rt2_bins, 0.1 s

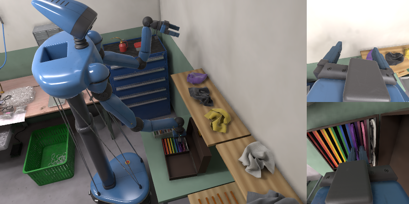R 525 -186 51, 0 0 -100, 99 -13 0, 14. L 676 234 743, 87 -32 -37, -35 -94 0, 94. Base. Camera 167 -1257 1463, 13 74 -66, 96 -26 -9

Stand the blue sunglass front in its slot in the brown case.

0 128 128 134 128 128 128 217 128 128 128 128 128 128 0 128 128 128
